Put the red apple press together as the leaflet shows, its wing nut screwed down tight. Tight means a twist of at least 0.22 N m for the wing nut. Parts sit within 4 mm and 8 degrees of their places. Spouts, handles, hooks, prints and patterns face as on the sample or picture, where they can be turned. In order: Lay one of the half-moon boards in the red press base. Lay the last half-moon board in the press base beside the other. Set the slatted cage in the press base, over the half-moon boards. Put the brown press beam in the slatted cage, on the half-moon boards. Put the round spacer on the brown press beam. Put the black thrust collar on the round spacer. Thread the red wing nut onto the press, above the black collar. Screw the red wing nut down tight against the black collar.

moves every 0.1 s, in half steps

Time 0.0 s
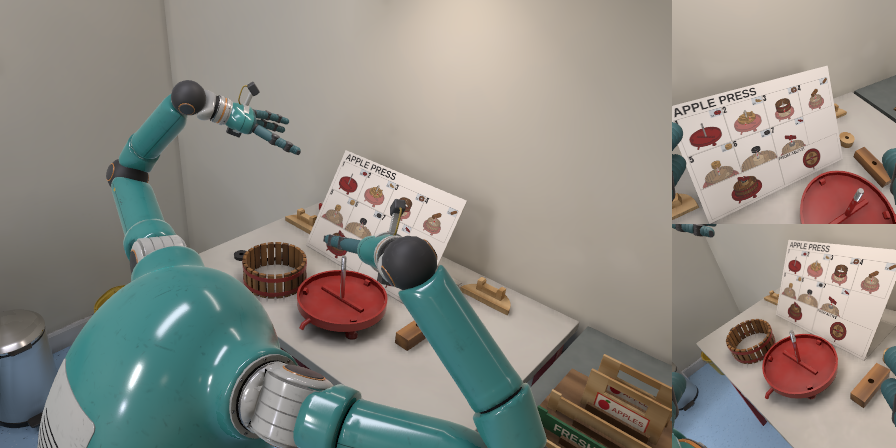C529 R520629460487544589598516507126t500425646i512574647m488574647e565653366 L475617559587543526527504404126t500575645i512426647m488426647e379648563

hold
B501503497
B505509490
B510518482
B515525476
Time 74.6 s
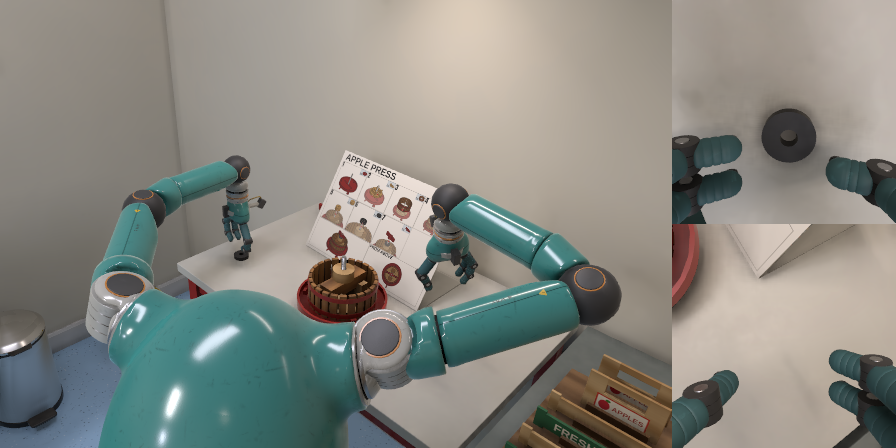C529 R565678507513595529594479527060t500461645i512537646m488538646e602629431 L439712592499600501553501415049t500533630i512468631m488468631e398653529

L508536499
L504534500502500500500
L502530500
L500520500
L500516500
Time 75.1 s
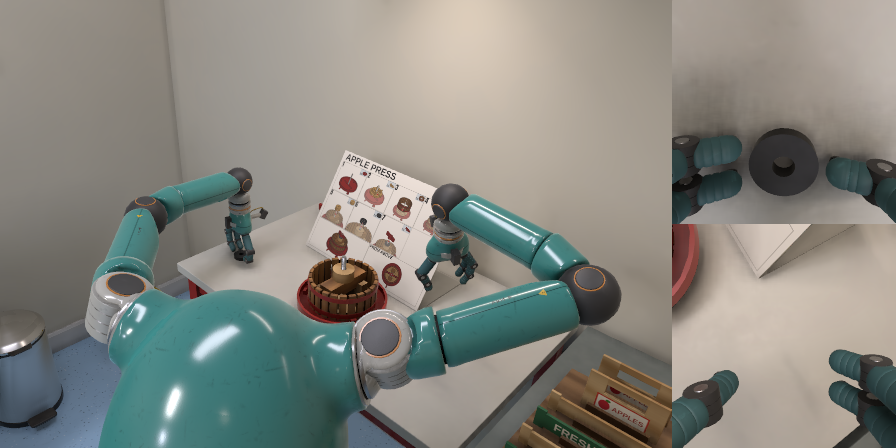C529 R565678507513595529594479527060t500461645i512537646m488538646e602629431 L440720592499600502553502415049t500533630i512468631m488468631e399658529

L500514500
L500508500
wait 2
Lt500492500i500508499m500508499
Lt500489500i500512499m500512499
hold
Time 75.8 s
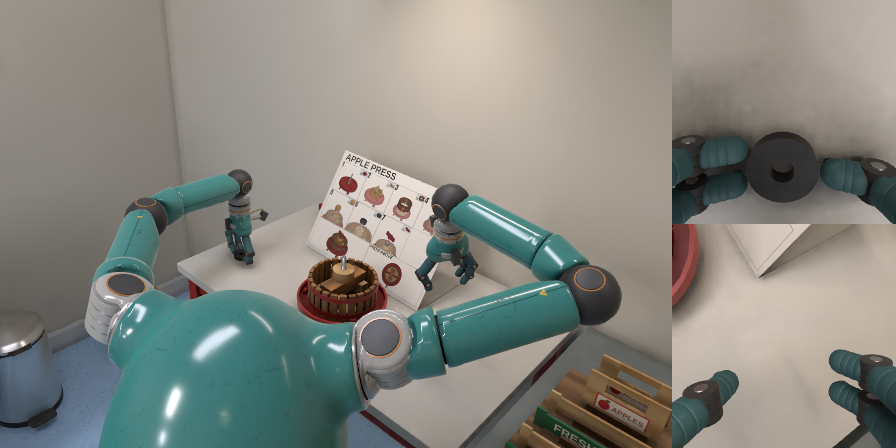C529 R565678507513595529594479527060t500461645i512537646m488538646e602629431 L440721592500600502553502415042t500530629i512471631m488471631e399658529

Lt500496500i500505500m500500499
Lt500500499i500500499m500501499
Lt500498498i500502498m500503498
Lt500496498i500504498m500506498
Lm500505499
Lt500494499i500505499m500505499
hold
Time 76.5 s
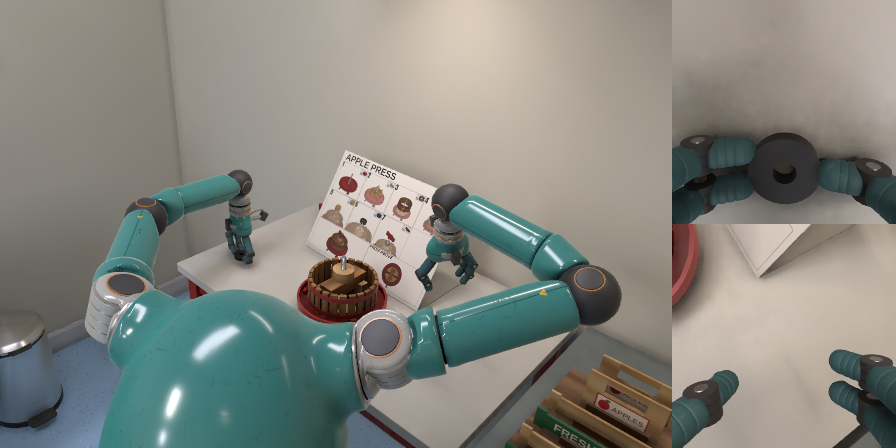C529 R565678507513595529594479527060t500461645i512537646m488538646e602629431 L440721592500600502553502415034t500526629i512476630m488476630e399658529

hold
L498494500
L500482500
L506462495
L513446487500502500500e496464498
L529434473
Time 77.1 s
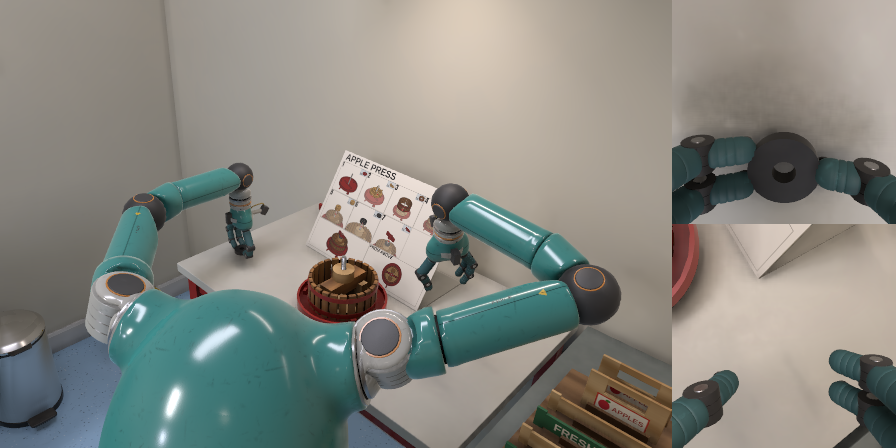C529 R565678507513595529594479527060t500461645i512537646m488538646e602629431 L441714591499600502552502415034t500526629i512476631m488476631e398654529

L543430457500502500500
L554432448
L558438443500502500500
L564444440
L565448438498502500500
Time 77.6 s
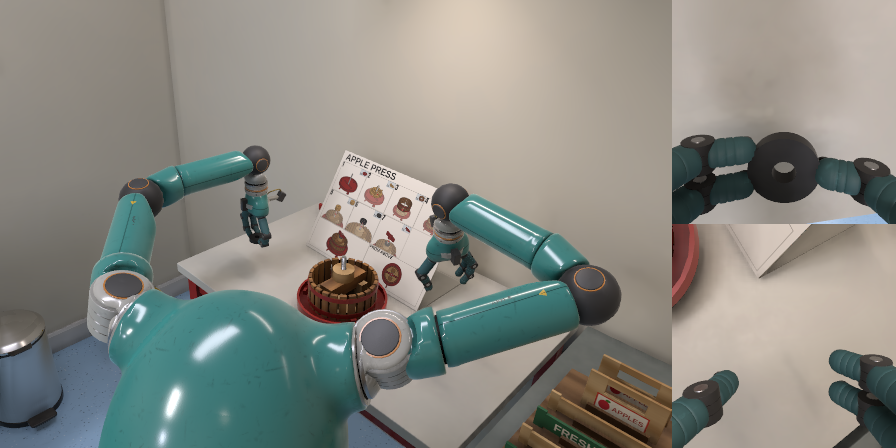C529 R565678507513595529594479527060t500461645i512537646m488538646e602629431 L456697577499600502551503414034t500526629i512476631m488476631e398645528

L565450436498504500500
L565452436e528468497
L567456434500502498500
L567458434500502498500
L569460434500504500500
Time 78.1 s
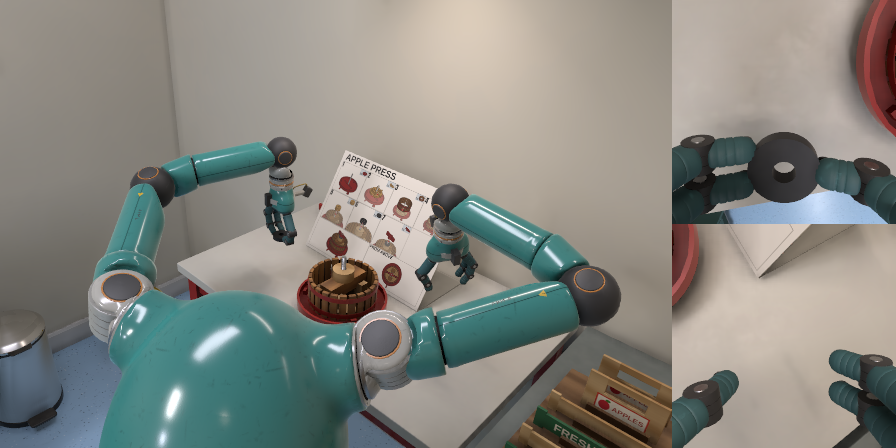C529 R565678507513595528594479527060t500461645i512537646m488538646e602630431 L472686561500600502549502413034t500526629i512476631m488476631e406638528

L571462434
L571466434500502500500
L571468432e555474488
L571472430498502498500e555474488
L571478432500504498500
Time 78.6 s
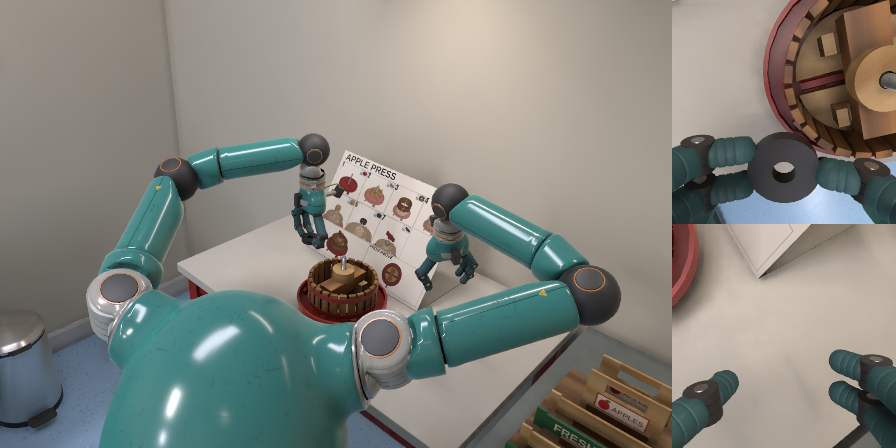C529 R565677507513595529594479527060t500461645i512537646m488538646e602629431 L493675541500600502547502412034t500526629i512476631m488476631e421631525

L563488438
L553496450
L536500466
L522500479
L509500491
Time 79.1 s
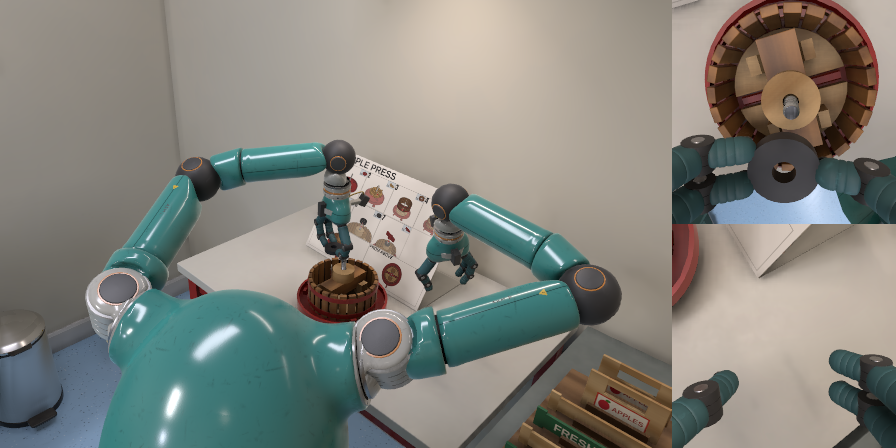C529 R565678507513595528594479527060t500461645i512537646m488538646e602629431 L505674529500600502545502411034t500526629i512476631m488476631e432630523

hold
hold
L515506510498502500500
L530512517
L528518515498500502500
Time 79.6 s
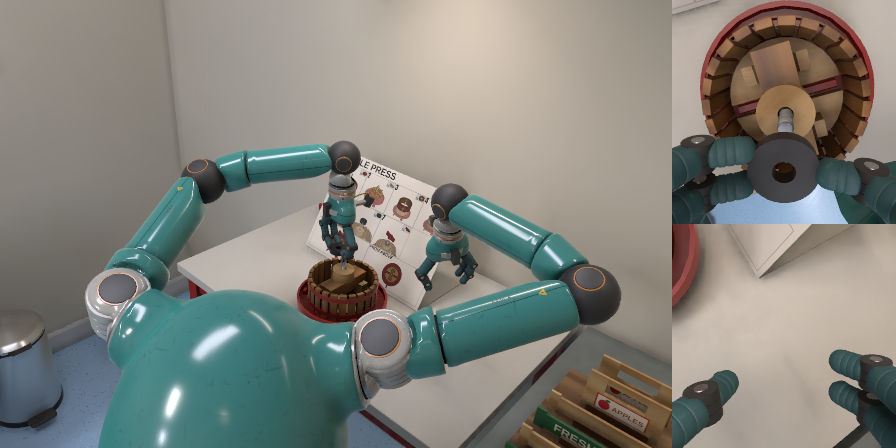C529 R565678507513595529594479527060t500461645i512537646m488538646e602629431 L508675530500600501545501411034t500526629i512476631m488476631e435631522

L519518510
L509518505
L502516502500500498500
L500514500
L500512500
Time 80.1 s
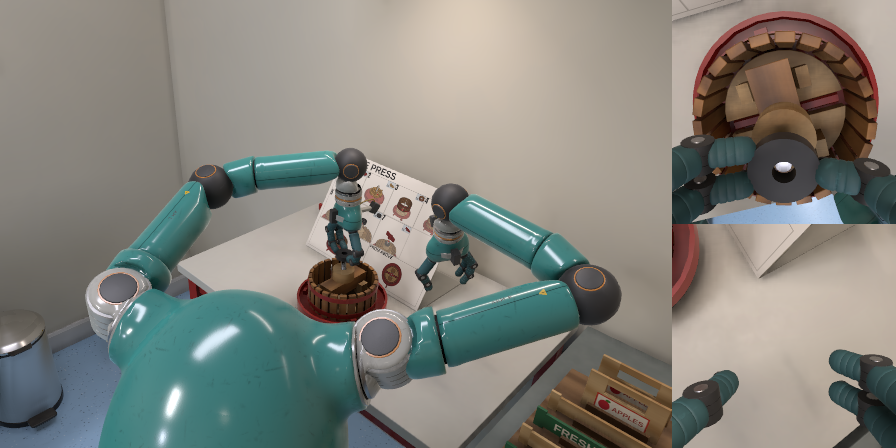C529 R565678507513595529594479527060t500461645i512537646m488538646e602629431 L511680531500600501545501411034t500526629i512476631m488476631e438634522

hold
hold
hold
L498514500
L498526500
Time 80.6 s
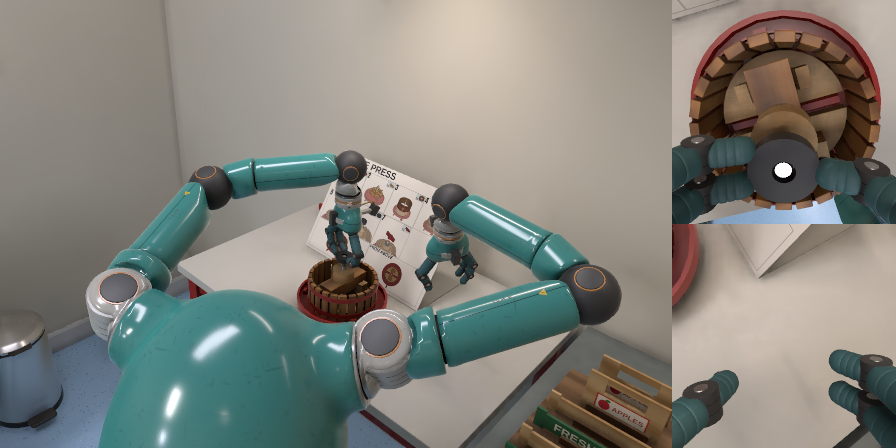C529 R565678507513595529594479527060t500461645i512537646m488538646e602629431 L511682531500600501545501411034t500526629i512476631m488476631e437635523

L500528500
L500522500e502502502
L500518500
L500514500t500496499i500504499m500504499
Lt500499500i500501500m500501500
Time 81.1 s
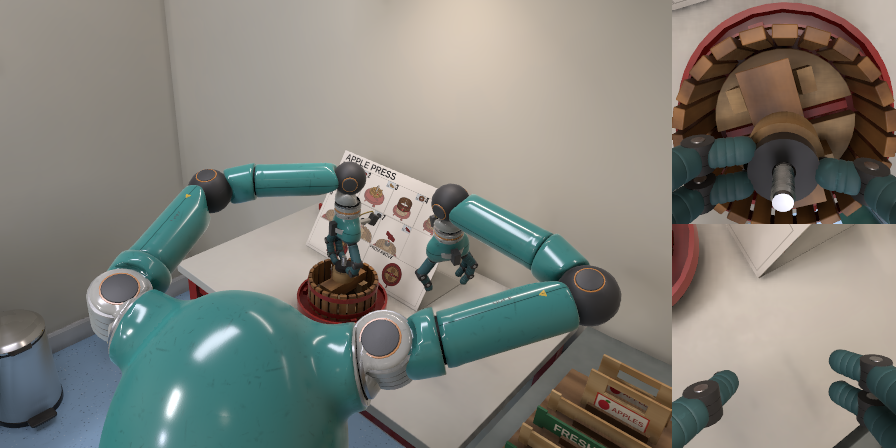C529 R565678507513595528594479527060t500461645i512537646m488538646e602630431 L511688531500600501545501411034t500526629i512476631m488476631e437637523

L500504500t500501500i500499500m500499500
Lt500502500i500498500m500498500
Lt500503500i500496500m500496500
Lt500505501i500495500m500495500
Lt500506501i500494500m500494500
Li500494500m500495500
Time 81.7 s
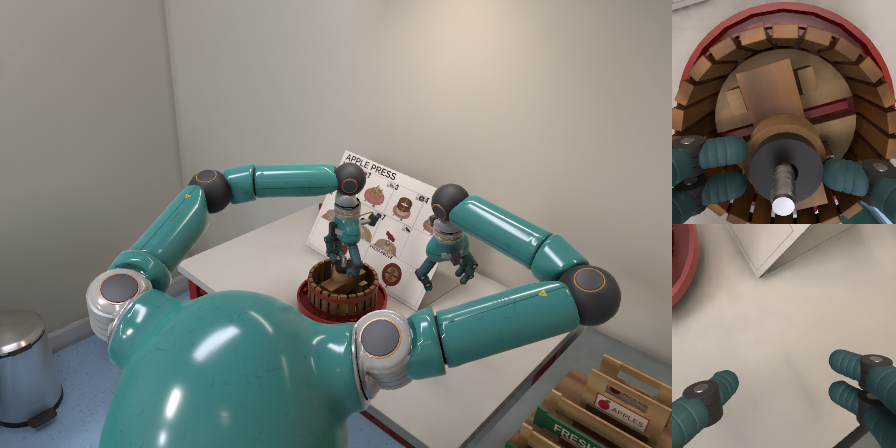C529 R565678507513595529594479527060t500461645i512537646m488538646e602630431 L511688531500600501545501411044t500531629i512470630m488470630e437637524

Lt500505501i500497500m500498500
Li500499500
L500500498i500501500
L500486500t500500501
L500470500t500498500
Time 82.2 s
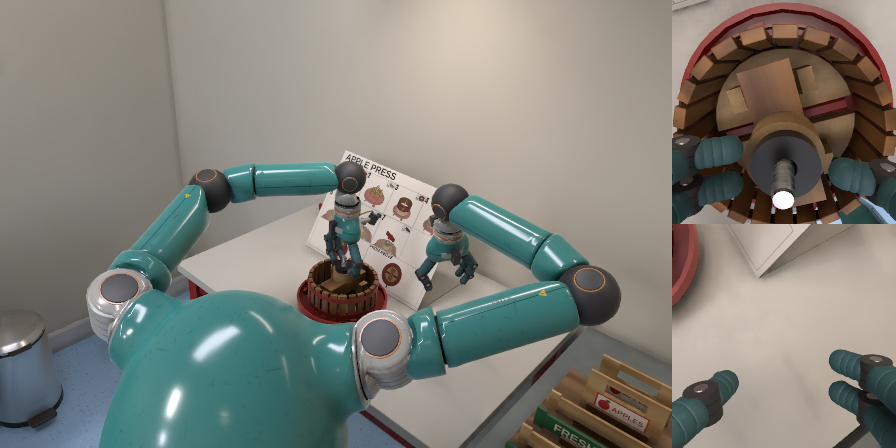C529 R565678507513595529594479527060t500461645i512537646m488538646e602630431 L511686531500600501545501411049t500535630i512469630m488468630e437637523

L500464500
L500468500t500498499
L500480500
hold
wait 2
Lt500501502i500498502m500499502
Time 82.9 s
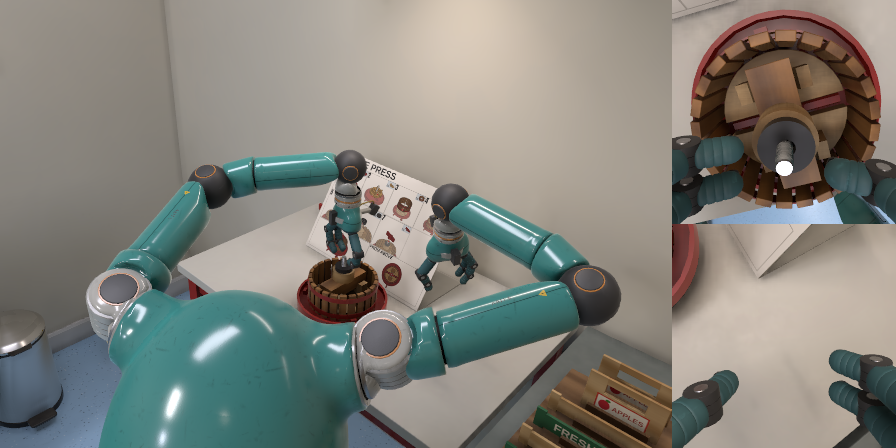C529 R565678507513595529594479527060t500461645i512537646m488538646e602630431 L511681531500600501545501411047t500532629i512469630m488468630e437634522

Lt500510510i500489510m500490510
Lt500523516i500474516m500474516
Lt500536514i500468514m500468514
Lt500528507i500473507m500473507
Lt500517501
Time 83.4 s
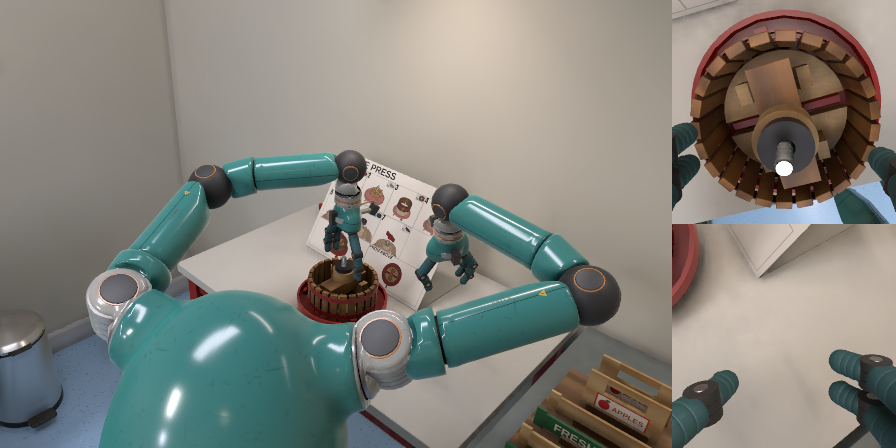C529 R565678507513595529594479527060t500461645i512537646m488538646e602630431 L511681531500600501545501411119t500568647i512432648m488433648e437634522

Lt500509499i500491499m500491499
hold
Lt500503499
L500494500
L498480500
L494470503502502500500t500492500i500508500m500508500
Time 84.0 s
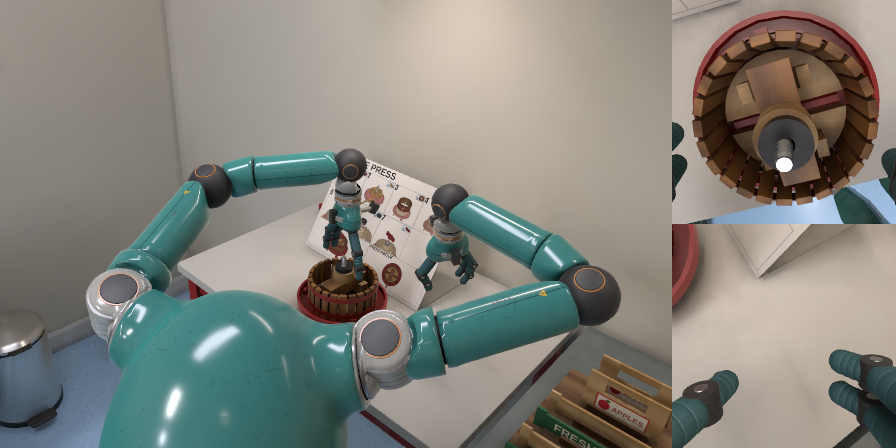C529 R565678507513595529594479527060t500461645i512537646m488538646e602630431 L511680531500600501545501411126t500575646i512427647m488427647e438633522

L487466506504502500500t500488500i500512500m500512500
L477468509504502500500t500488500i500511500m500511500
L465470514506502499500t500491499i500511499m500511499
L456474519506502497500t500493500i500511500m500511500
L446480522506504497500t500495500i500511500m500511500
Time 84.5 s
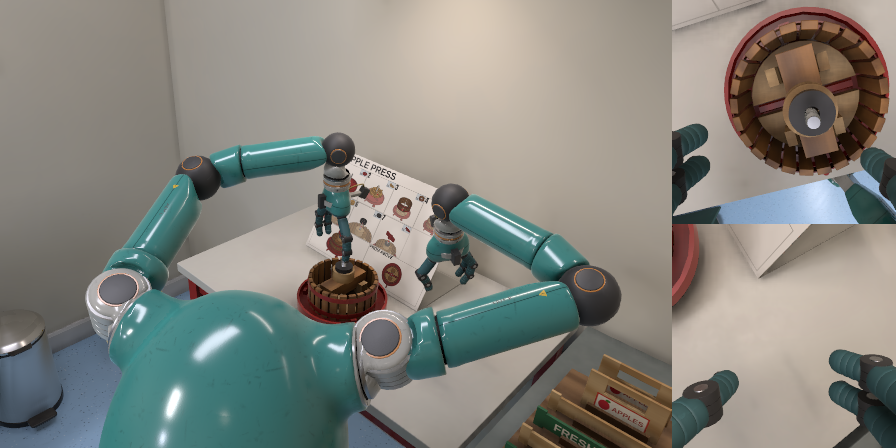C529 R565678507513595529594479527060t500461645i512537646m488538646e602630431 L503671534501600505543504410098t500559646i512444647m488444647e430629523

L442486525508504499500t500494500i500512500m500512500
L440488525508504499500t500494500i500512500m500512500e440488505
L440492523508504499500t500492500i500512500m500512500
L440494523510504497500t500492500i500512500m500512500
L440498525510504497500t500491500i500505500m500505500
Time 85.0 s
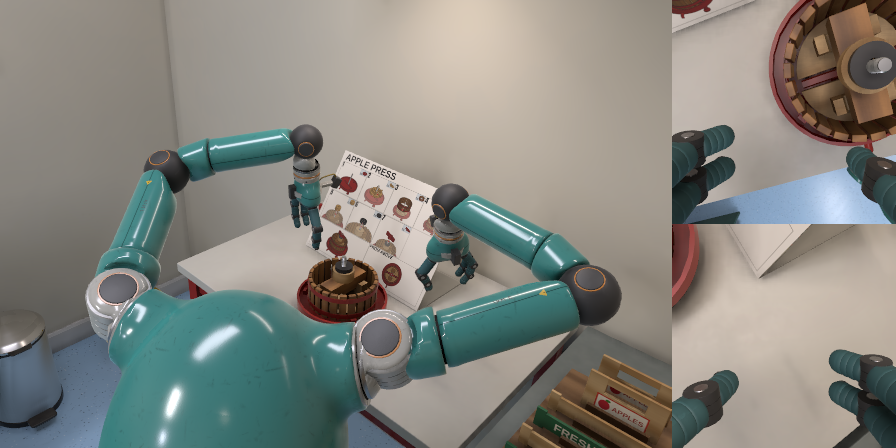C529 R565678507513595529594479527060t500461645i512537646m488538646e602629431 L488668541504599513540511409071t500549646i512461647m488461647e413627524

L440496525510504499500t500491500i500505500m500505500
L440498525508504499500t500491500i500503500m500503500
L440498525508504499500t500490500i500503500m500503500
L440498525510504499500t500498499i500504499m500504499
L440500525510504499500t500498500i500501500m500501500
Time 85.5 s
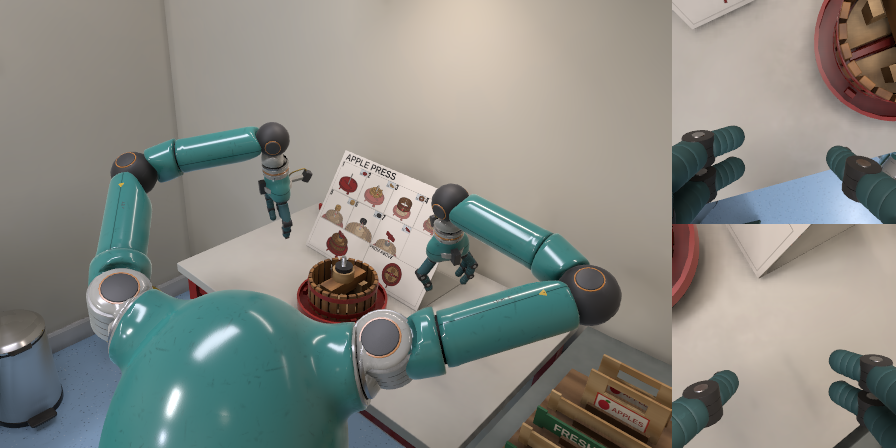C529 R565678507513595529594479527060t500461645i512537646m488538646e602629430 L471667548506597522537518409053t500537646i512467647m488467647e396629523

L440500525508504497500t500498500i500502500m500502500e440502485
L440498525508504497500t500493500i500504500m500504500
L440498525508504499500t500499500i500501500m500501500
L440498525508504499500t500499500i500499500m500499500
L444496522508504499500t500501500
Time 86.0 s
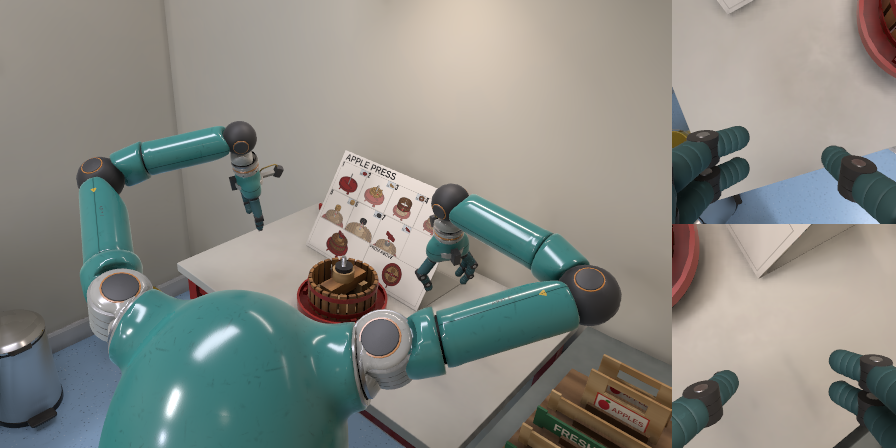C529 R565678507513595529594479527060t500461645i512537646m488538646e602629431 L455667555509595529533525409048t500534646i512469646m488469646e380630519

L450496520506502499500i500498500m500498500
L460496517504502500500
L469496514
L479498510502500500500
L485498508502500500500
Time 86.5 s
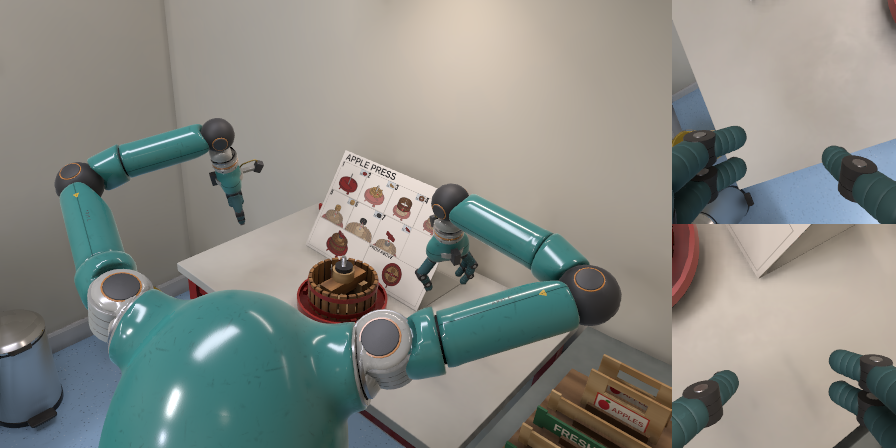C529 R565678507513595529594479527060t500461645i512537646m488538646e602629431 L445666560510594533532528410050t500534646i512467646m488467646e372632515

L490498503
hold
hold
hold
B500501498
B501504492
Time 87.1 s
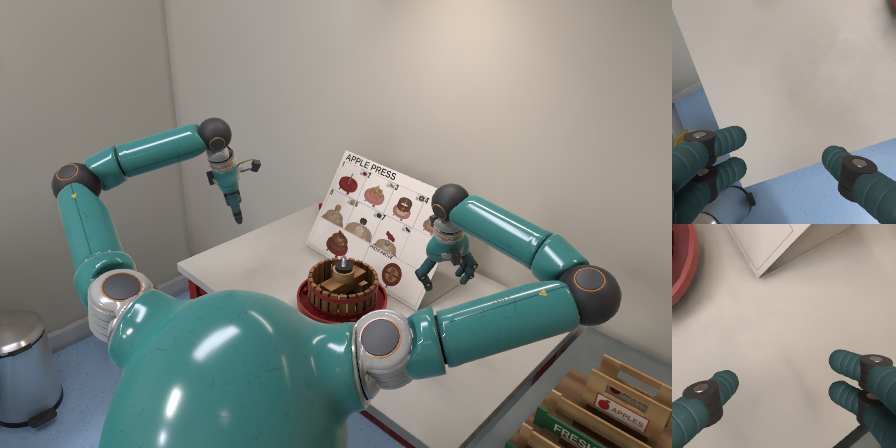C529 R565678507513595529594479527060t500461645i512537646m488538646e602629430 L444665560510594533532529410050t500534646i512467646m488467646e371632514

B501508483
B502512474
B502515465
B503519457
B504522450
